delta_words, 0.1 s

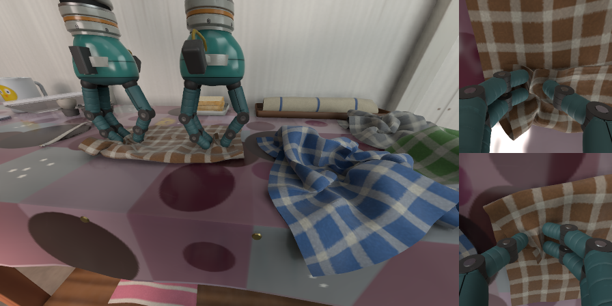R -24 106 247, 0 100 -1, -100 0 9, 15, tips 0 -17 146, 12 16 147, -12 16 147. L -189 107 269, 0 100 -1, 99 0 -11, 15, tips 0 17 145, 12 -16 146, -12 -15 147. Base. Head 6 29. Camera 925, 0 48 88, 100 0 0

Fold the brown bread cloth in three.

R down 1 open 5t500495500i500504500m500505500 L down 1 open 5t500505500i500495500m500494500 B500500500 E500500
